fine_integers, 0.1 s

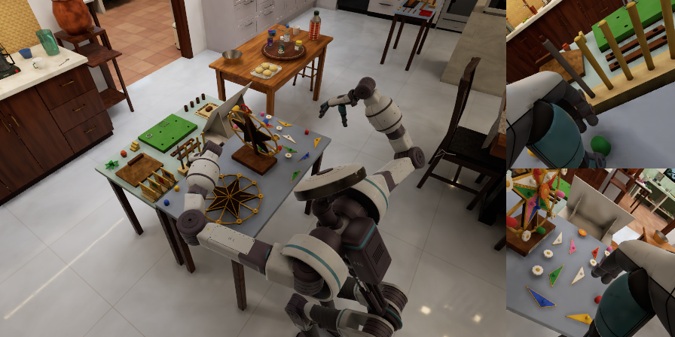R 442 -626 1090, 0 0 -100, 100 0 0, 119, tips 21 -14 152, 30 130 154, 6 130 155. L 939 -51 850, 3 1 -100, -97 -23 -4, 42, tips 22 -27 153, 34 -89 154, 9 -89 155. Base. Camera -61 690 2085, 44 -54 -71, -79 -62 -2
44176,-62615,109025,22209,22216,7,11900,2126,-1354,15192,2996,12955,15362,572,13024,15452,93866,-5093,85013,-24369,19361,-317,4210,2166,-2682,15336,3362,-8914,15448,886,-8950,15451,0,0,0

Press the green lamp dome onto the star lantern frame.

44207,-62623,109009,22211,22218,4,11900,2124,-1353,15192,2996,12954,15362,572,13022,15453,93868,-5094,83313,-24364,19360,-331,4214,2178,-2645,15342,3358,-8933,15482,879,-8954,15499,2,10,1
